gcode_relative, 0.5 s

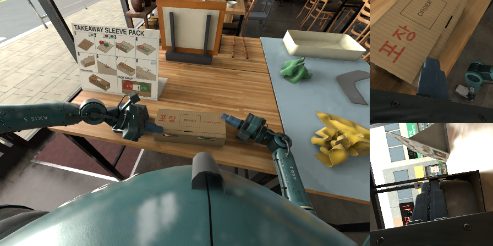R 493 -105 65, 46 89 3, 5 1 -100, 1. L 394 135 80, 25 -72 -64, -95 -32 -1, 0. Base. Head 7 52. Camera 103 9 507, 61 7 -79, 11 -99 0

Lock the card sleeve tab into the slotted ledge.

T1 G91 G1 X0.7 Y1.2 Z3.9 A0.6 B0.6 C0.0 S9.2
